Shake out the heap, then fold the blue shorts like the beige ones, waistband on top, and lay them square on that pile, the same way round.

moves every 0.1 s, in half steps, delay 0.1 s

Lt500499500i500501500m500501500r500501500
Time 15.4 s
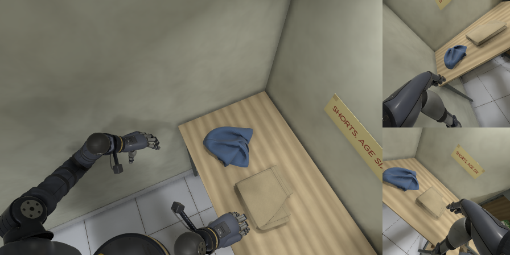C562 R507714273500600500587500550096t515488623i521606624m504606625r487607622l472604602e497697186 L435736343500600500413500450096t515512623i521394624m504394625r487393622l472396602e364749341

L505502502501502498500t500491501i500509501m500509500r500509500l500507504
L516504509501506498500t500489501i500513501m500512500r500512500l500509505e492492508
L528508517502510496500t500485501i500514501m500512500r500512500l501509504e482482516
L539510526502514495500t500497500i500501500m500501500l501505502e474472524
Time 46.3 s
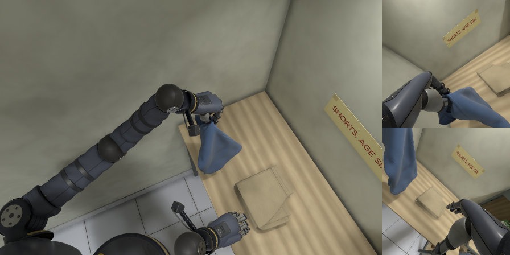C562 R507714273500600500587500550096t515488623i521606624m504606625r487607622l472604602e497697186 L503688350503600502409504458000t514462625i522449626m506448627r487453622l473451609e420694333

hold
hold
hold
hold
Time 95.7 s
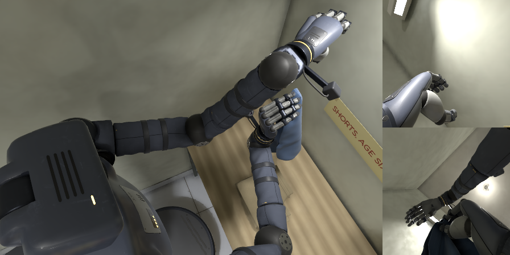C562 R556652345570432521435427480000t516538626i522554627m503550627r488547622l472549609e538693259 L575626366548574547447567448058t515490624i521417626m504417625r488417622l472415609e493672335

hold
hold
hold
hold
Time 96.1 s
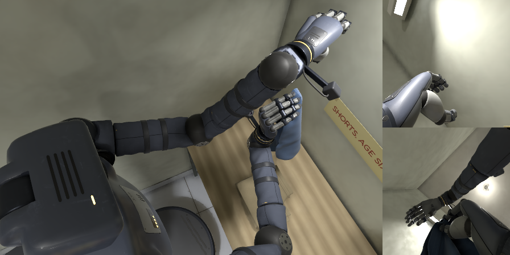C562 R556652345570432521435427480000t516538626i522554627m503550627r488547622l472549609e538693259 L575626366548574547447567448058t515490624i521417626m504417625r488417622l472415609e493672335

hold
hold
hold
hold
hold
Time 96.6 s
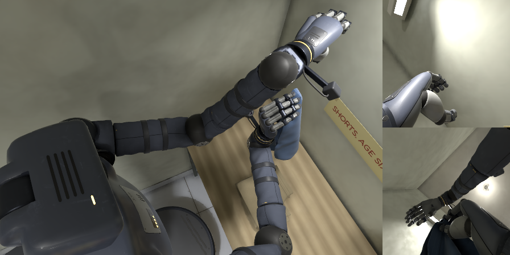C562 R556652345570432521435427480000t516538626i522554627m503550627r488547622l472549609e538693259 L575626366548574547447567448058t515490624i521417626m504417625r488417622l472415609e493672335

L490506510496500498500e493508517
L479514523491502495500e486516535
L464526537484502491500e473528554
L451536549479500489500e461540565
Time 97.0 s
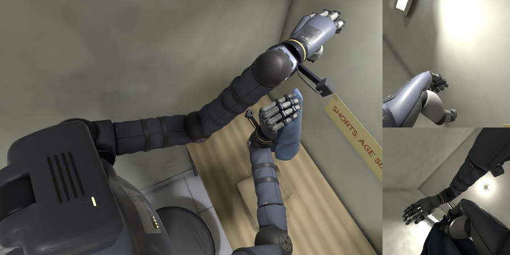C562 R556652345570432521435427480000t516538626i522554627m503550627r488547622l472549609e538693259 L572628369550575543448566446058t515490624i521417626m504417625r488417622l472415609e491674339

L440544556476500485500e445548577
L434550560473502483500e432550584
L432554554470502484500e422548583
L434556546470502484500e415544575
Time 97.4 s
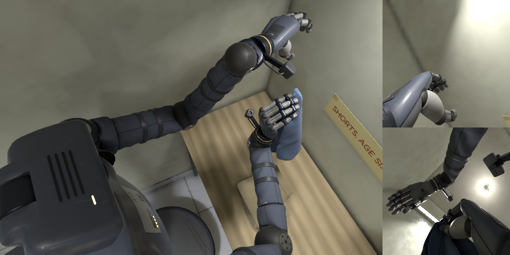C562 R556652345570432521435427480000t516538626i522554627m503550627r488547622l472549609e538693259 L560638381559575529455561434058t515490624i521417626m504417625r488417622l472415609e480684354

L439556533472502485500e413544560
L443558522472502485500e424552532
L448558508472500485500e438560501
L453560500474500486500
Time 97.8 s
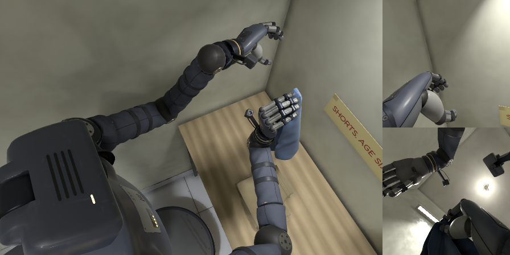C562 R555652345570432521435427480000t516538626i522554627m503550627r488547622l472549609e538693259 L547651387568572512461550423058t515490624i521417626m504417625r488417622l472415609e462694367

L454562493475502487500
L452564492475502487500
L448564490476500485500
L449562489478500486500
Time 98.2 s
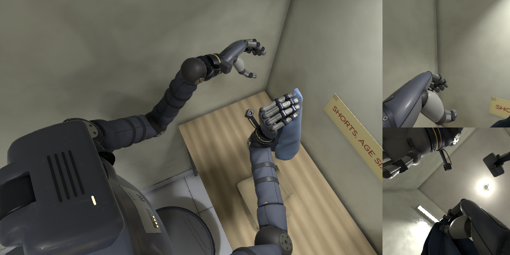C562 R556652345570432521435427480000t516538626i522554627m503550627r488547622l472549609e538693259 L538664385576565499465539415058t515490624i521417626m504417625r488417622l472415609e450708361

L469538490
L488512496496500500500
L501500498
hold
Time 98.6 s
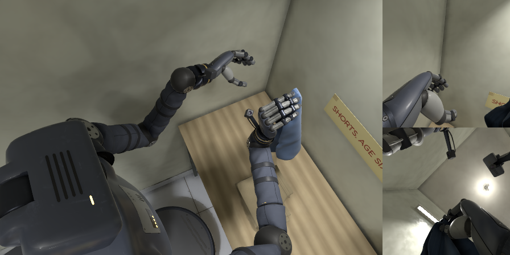C562 R555652345570432521434427480000t516538626i522554627m503550627r488547622l472549609e538693259 L532670383579561494467534412058t515490624i521417626m504417625r488417622l472415609e441716355

hold
hold
hold
hold
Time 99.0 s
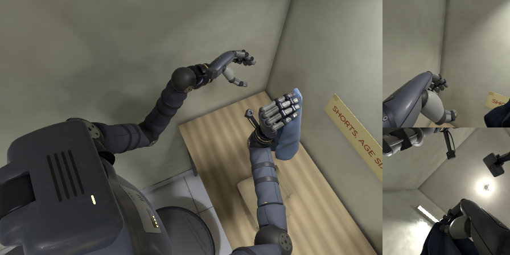C562 R556652345570432521435427480000t516538626i522554627m503550627r488547622l472549609e538693259 L532670383579562494467534412058t515490624i521417626m504417625r488417622l472415609e441716355

L500500500
hold
hold
hold
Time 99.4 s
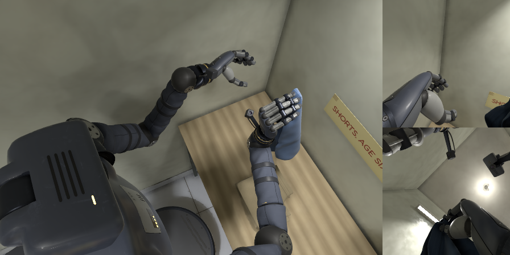C562 R556652345570432521435427480000t516538626i522554627m503550627r488547622l472549609e538693259 L532670383579562494467534412058t515490624i521417626m504417625r488417622l472415609e441716355

hold
hold
hold
hold
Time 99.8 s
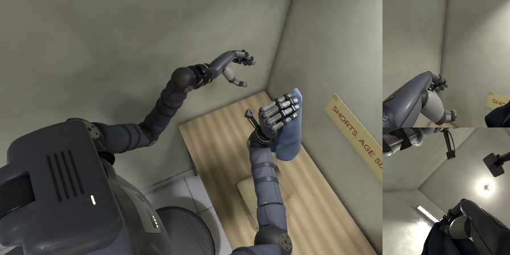C562 R556652345570432521435427480000t516538626i522554627m503550627r488547622l472549609e538693259 L532670383579562494467534412058t515490624i521417626m504417625r488417622l472415609e441716355

hold
hold
hold
hold
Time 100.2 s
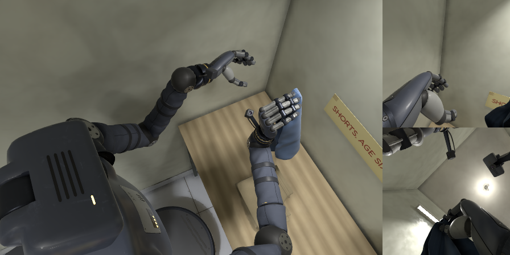C562 R556652345570432521435427480000t516538626i522554627m503550627r488547622l472549609e538693259 L532670383579562494467534412058t515490624i521417626m504417625r488417622l472415609e441716355

hold
hold
hold
hold
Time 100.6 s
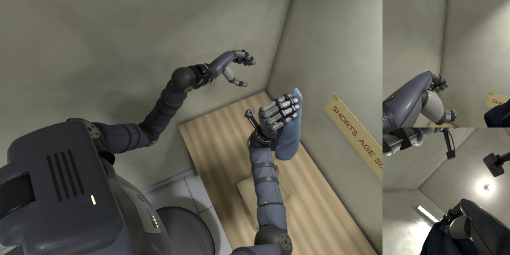C562 R556652345570432521435427480000t516538626i522554627m503550627r488547622l472549609e538693259 L532670383579562494467534412058t515490624i521417626m504417625r488417622l472415609e441716355

hold
hold
hold
hold
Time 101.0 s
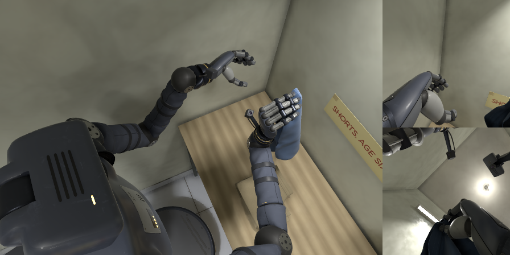C562 R556652345570432521435427480000t516538626i522554627m503550627r488547622l472549609e538693259 L532670383579562494467534412058t515490624i521417626m504417625r488417622l472415609e441716355

L493508496497500496500
L483520493494500494500
L471532487489502494500
L461540484486502492500
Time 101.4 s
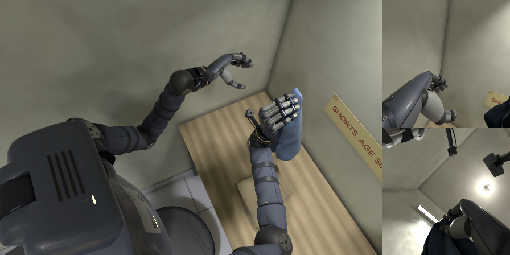C562 R556652345570432521435427480000t516538626i522554627m503550627r488547622l472549609e538693259 L530673382580559492467532411058t515490624i521417626m504417625r488417622l472415609e438718353

L454550480483500489500
L451558478482500488500
L449560477481500490500e407526450
L447560476481502490500e390514464
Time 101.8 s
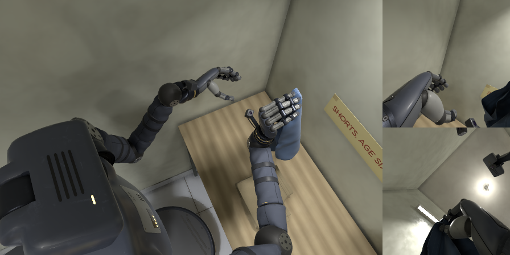C562 R556652345570432521435427480000t516538626i522554627m503550627r488547622l472549609e538693259 L520684378584551484469523408058t515490624i521417626m504417625r488417622l472415609e425725343

L447562476479502489500e391508458
L447562476480502487500
L449560477482500488500
L449560477481500490500
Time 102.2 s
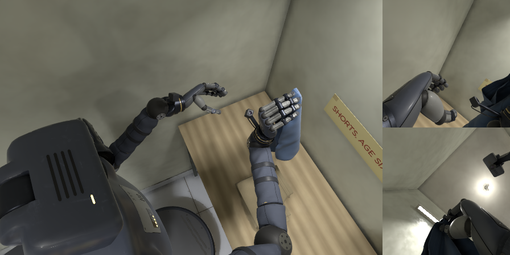C562 R555652345570432521434427480000t516538626i522554627m503550627r488547622l472549609e538693259 L509697372588541476469512406058t515490624i521417626m504417625r488417622l472415609e403727332

L453556477482502491500
L459548483485502490500
L470536488489500492500
L480526491491500495500
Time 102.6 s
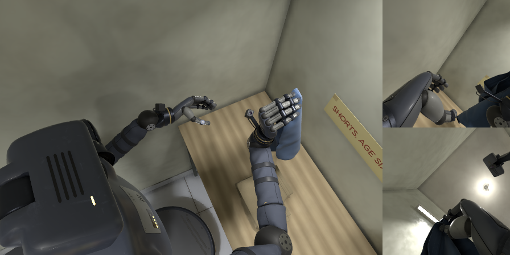C562 R556652345570432521434427480000t516538626i522554627m503550627r488547622l472549609e538693259 L500707368591531471469503405058t515490624i521417626m504417625r488417622l472415609e386724321

L489514494
hold
hold
hold
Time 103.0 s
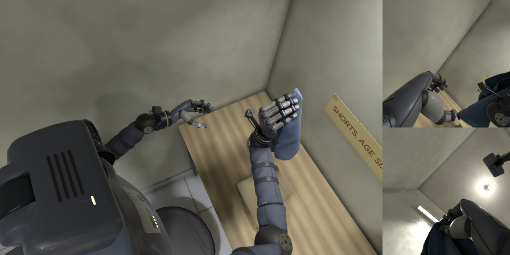C562 R556652345570432521435427480000t516538626i522554627m503550627r488547622l472549609e538693259 L498710367591529471469500405058t515490624i521417626m504417625r488417622l472415609e381722319

hold
hold
L501500498
hold
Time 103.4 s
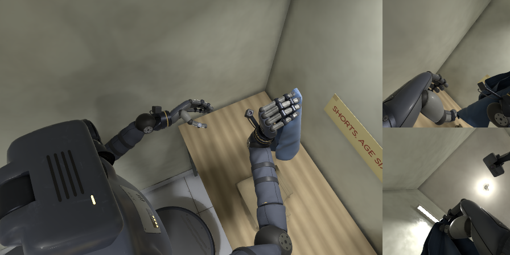C562 R556652345570432521435427480000t516538626i522554627m503550627r488547622l472549609e538693259 L498710367591529471469500405058t515490624i521417626m504417625r488417622l472415609e381722319

hold
hold
hold
hold
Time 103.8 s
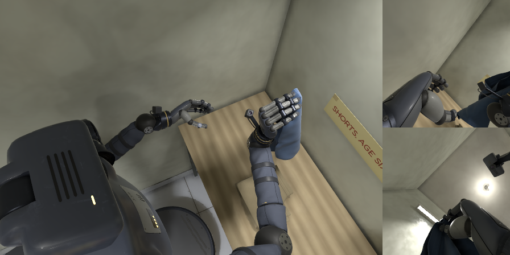C562 R556652345570432521435427480000t516538626i522554627m503550627r488547622l472549609e538693259 L498710367591529471469500405058t515490624i521417626m504417625r488417622l472415609e381722319

hold
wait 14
Re486520497
Re472536497
Re465540497
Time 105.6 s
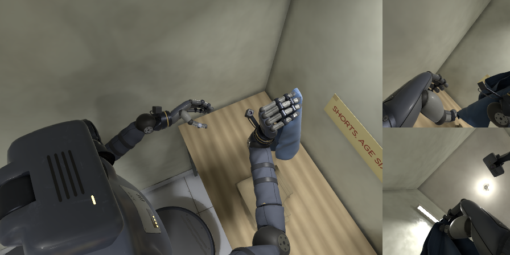C562 R556652345570432521435427480000t516538626i522554627m503550627r488547622l472549609e537695259 L498710367591529470469500405058t515490624i521417626m504417625r488417622l472415609e381722319

Re463536501
Re462534503
Re461532504
R501500498500498500500e464528503
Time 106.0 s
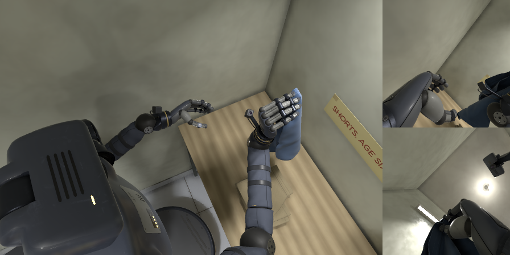C562 R556652345570432521435427480000t516538626i522554627m503550627r488547622l472549609e529703259 L498710367591529471469500405058t515490624i521417626m504417625r488417622l472415609e381722319

R499498497496492500500e482518491
R499498497490486502500
R501496494486480501500
R500498491481476501500
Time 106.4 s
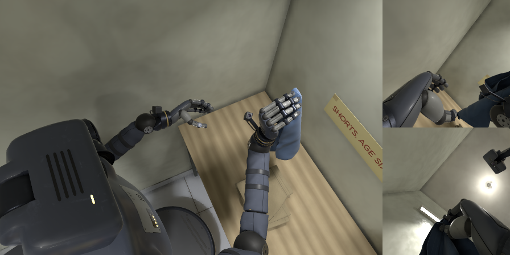C562 R555652345569433529437425479000t516538626i522554627m503550627r488547622l472549609e525707257 L498710367591529471469500405058t515490624i521417626m504417625r488417622l472415609e381722319

R499496493478474499500
R498496495477474497500
R499494493477476497500
R499496493476478498500
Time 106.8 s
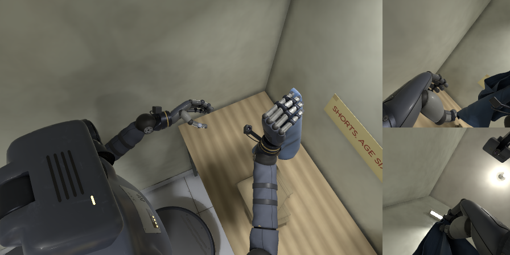C562 R555652344561440552440423480000t516538626i522554627m503550627r488547622l472549609e531707246 L498710367591529470469500405058t515490624i521417626m504417625r488417622l472415609e381722319

R498496495476480498500
R500494496476482498500
R500494496476484498500
R500496496476484498500
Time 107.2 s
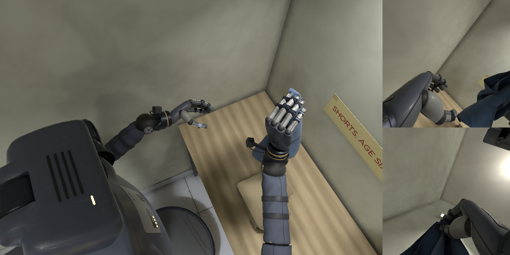C562 R555651344552450570442420486000t516538626i522554627m503550627r488547622l472549609e538704236 L498710367591529470469500405058t515490624i521417626m504417625r488417622l472415609e381722319

R498494495473486499500
R500492496473488499500
R500494496475488500500
R500494496475490500500
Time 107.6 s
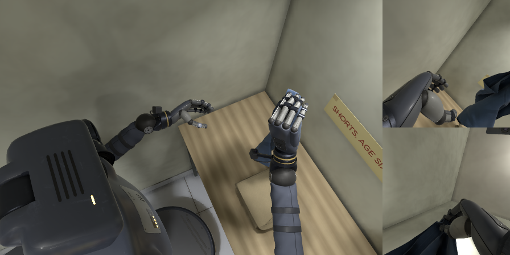C562 R555651344544465583442418496000t516538626i522554627m503549627r488547622l472549609e544699227 L498710367591529470469500405058t515490624i521417626m504417625r488417622l472415609e381722319

R497494496475492500500
R497492496474494502500
R499494497474494502500
R499492497476496503500
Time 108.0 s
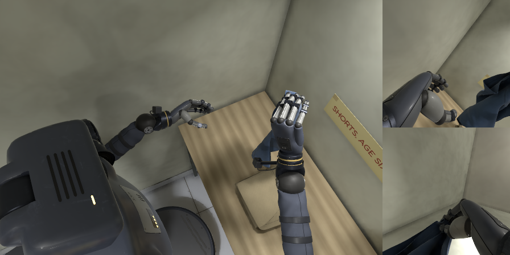C562 R554650343539482590443418508000t517539626i522554627m503549627r488547622l472549609e548693220 L498710367591529471469500405058t515490624i521417626m504417625r488417622l472415609e381722319

R498492499477498506500
R496494498477500506500
R496494498477500506500
R496492500477502508500
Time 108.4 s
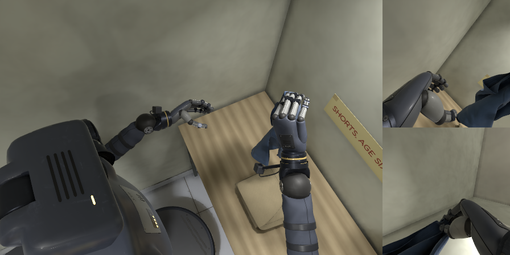C562 R554650343539500592446419522000t517539626i522554627m503549626r488547622l472549609e549691217 L498710367591529471469500405058t515490624i521417626m504417625r488417622l472415609e381722319

R496492500479502509500
R496494500481504510500
R498494499483506511500
R498496499482508513500
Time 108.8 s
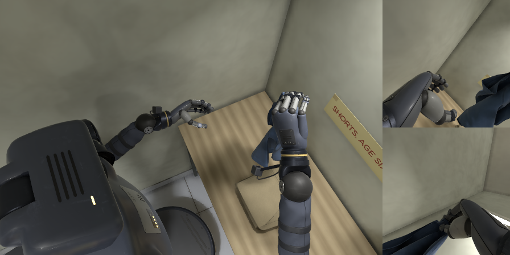C562 R553649343540516590453419535000t517539625i522554627m503548626r488547622l472549609e542701223 L498710367591529471469500405058t515490624i521417626m504417625r488417622l472415609e381722319

R498494499482508513500
R498494499483508516500
R498494499486510518500
R498494499486512518500
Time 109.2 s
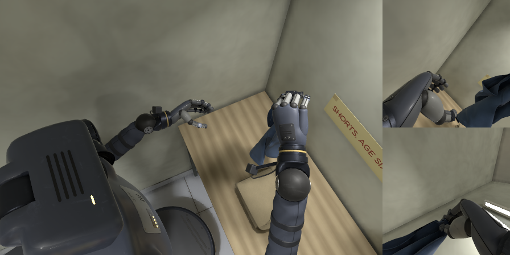C562 R553649343542532585464420548000t517539625i522554627m503548626r488547622l472549609e536707233 L498710367591529471469500405058t515490624i521417626m504417625r488417622l472415609e381722319

R496494500486512518500
R497494501488512518500e495496536
R497494501490514522500e506488526
R498494499490514522500e514482521
